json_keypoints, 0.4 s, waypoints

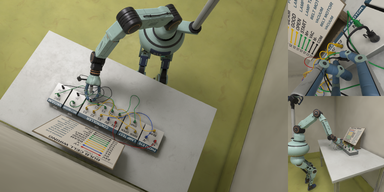R 482 -418 102, 87 -8 -49, -48 7 -87, 29, tips 0 28 102, 16 10 147, -17 9 147. Base. Camera 889 -211 1531, -31 8 -95, -9 99 11
{"arm": {"points": [377.5, -408.9, 160.2, 493.5, -419.9, 122.9, 470.1, -416.8, 80.6], "thumb": [0.0, 28.4, 102.3], "index": [16.4, 9.6, 146.6], "middle": [-17.0, 9.2, 146.9]}, "base": [0.0, 0.0, 0.000]}

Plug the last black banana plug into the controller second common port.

{"arm": {"points": [377.2, -409.0, 160.1, 487.2, -419.1, 111.7, 476.1, -417.6, 91.7], "thumb": [0.0, 28.0, 102.5], "index": [5.4, 3.1, 144.7], "middle": [-5.2, 2.9, 144.5]}, "base": [0.1, 0.6, 0.000]}
